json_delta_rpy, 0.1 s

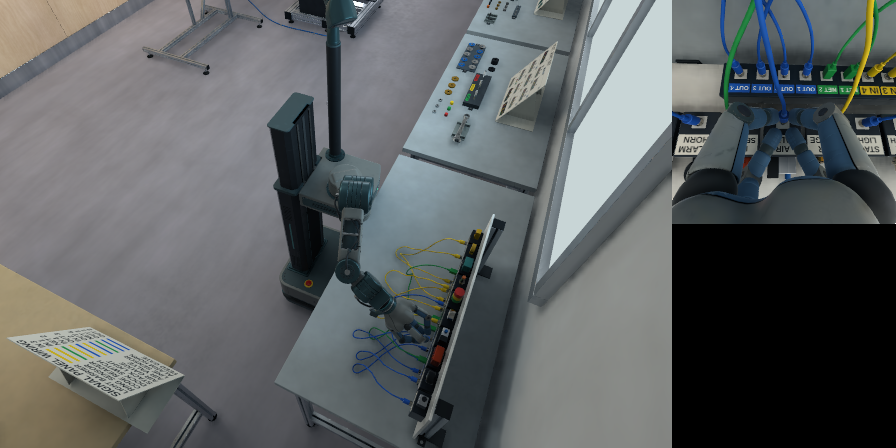R 543 -498 165, 76 1 -65, 45 72 54, 18, tips 0 -20 158, 20 0 158, 0 16 155, -17 0 155. Base. Camera 497 -1027 1385, -25 54 -81, 91 41 -1

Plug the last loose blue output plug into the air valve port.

{"arm": {"grip": 0.09}}
